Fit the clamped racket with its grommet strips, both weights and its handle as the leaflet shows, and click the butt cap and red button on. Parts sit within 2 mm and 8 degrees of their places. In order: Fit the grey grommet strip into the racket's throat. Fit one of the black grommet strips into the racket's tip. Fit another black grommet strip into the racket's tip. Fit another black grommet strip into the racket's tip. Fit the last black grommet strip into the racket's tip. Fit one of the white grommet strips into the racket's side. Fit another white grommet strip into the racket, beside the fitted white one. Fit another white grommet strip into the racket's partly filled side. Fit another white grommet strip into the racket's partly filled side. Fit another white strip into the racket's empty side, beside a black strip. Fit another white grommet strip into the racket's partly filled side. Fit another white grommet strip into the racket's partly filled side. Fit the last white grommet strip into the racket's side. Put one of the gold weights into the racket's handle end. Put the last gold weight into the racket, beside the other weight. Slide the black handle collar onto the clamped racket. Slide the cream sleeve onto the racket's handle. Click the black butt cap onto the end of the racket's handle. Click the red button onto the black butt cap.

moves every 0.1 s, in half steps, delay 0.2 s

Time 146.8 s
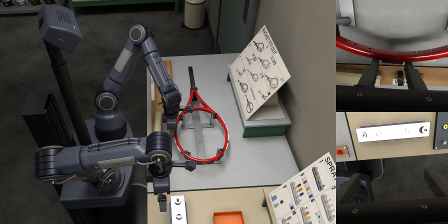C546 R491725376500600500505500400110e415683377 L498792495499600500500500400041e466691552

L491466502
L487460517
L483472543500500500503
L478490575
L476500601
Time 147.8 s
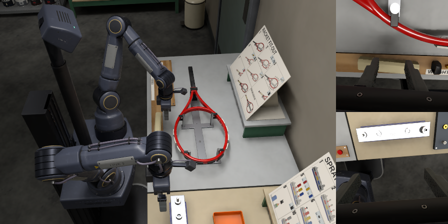C546 R491725376500600500505500400110e415683377 L490787526499600500500500400044e435681559

L472514621500498500500
L472516623
L474516623
L474516621e490508516
L474516623e495514526
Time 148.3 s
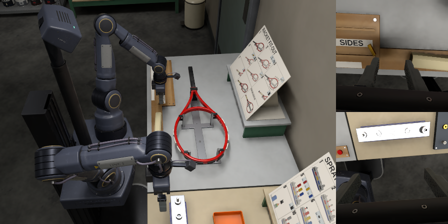C546 R491725376500600500505500400110e415683377 L483791558499600499501499400044e426679557

L471518625e498516532
L474518623
L474518623
L475518620
L476518616
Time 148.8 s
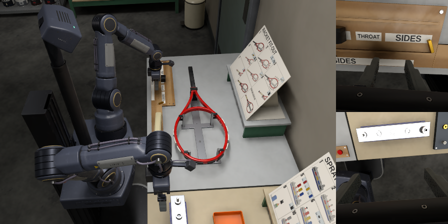C546 R491725377500600500505500400110e415683377 L476796591499600499501499400044e426684566

L477516604
L483512582
L486508560
L493504533
L496502514
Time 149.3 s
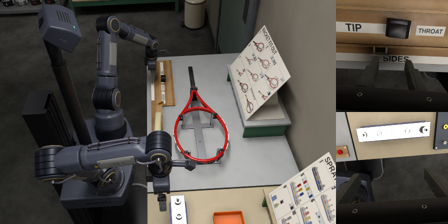C546 R491725377500600500505500400110e415683377 L471800617499600499501499400044e427692577

L498498501501498498500
L499498498
hold
L501508498
L500524500e500514515
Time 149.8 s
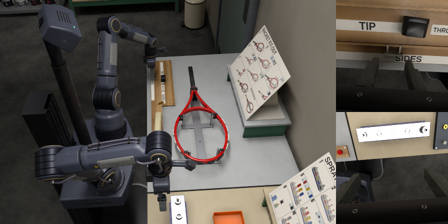C546 R491725377500600500505500400110e415683377 L470801620500600500501500400044e426693577

L501530498e501518519
L499526498
L501514498
hold
L498500499
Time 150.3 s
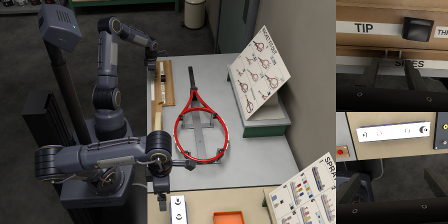C546 R491725377500600500506500400110e415683377 L470806620500600500501500400044e427696581

L498498499500500500460
L498498499500500500460
L500498500500500500460
hold
L498500499500500500490
L499498498500500500490
